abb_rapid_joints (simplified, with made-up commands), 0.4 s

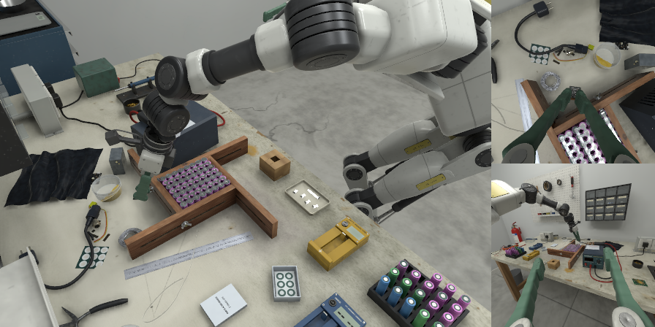R joints 47 57 -15 141 -32 4 -115, 465 -115 287, 35 93 -7, 93 -34 11, 124. L joints -30 140 31 75 -38 13 -42, 755 519 99, 37 6 -93, 14 -99 -1, 9. Torso joints 365. Camera 407 1094 746, 12 -74 -67, -99 -15 -1
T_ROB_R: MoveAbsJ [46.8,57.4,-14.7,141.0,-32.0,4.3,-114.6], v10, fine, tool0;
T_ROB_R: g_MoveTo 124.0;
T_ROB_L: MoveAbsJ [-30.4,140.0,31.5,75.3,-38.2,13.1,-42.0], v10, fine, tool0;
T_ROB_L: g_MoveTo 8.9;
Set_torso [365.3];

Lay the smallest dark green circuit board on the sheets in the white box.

T_ROB_R: MoveAbsJ [47.0,57.4,-14.7,141.2,-32.0,4.2,-114.3], v10, fine, tool0;
T_ROB_L: MoveAbsJ [-23.5,135.3,33.3,86.3,-49.8,4.6,-25.6], v200, fine, tool0;
T_ROB_L: g_MoveTo 8.6;
Set_torso [364.1];
